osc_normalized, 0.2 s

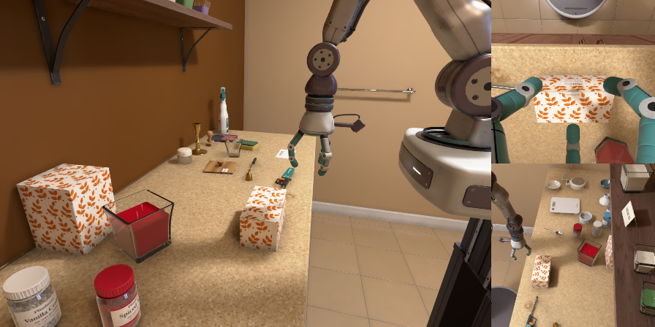R 328 -16 197, 0 0 -100, 49 87 0, 65, tips 0 -40 123, 34 20 123, -34 20 123. Camera 336 601 425, 23 -91 -36, -97 -25 1

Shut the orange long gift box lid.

done
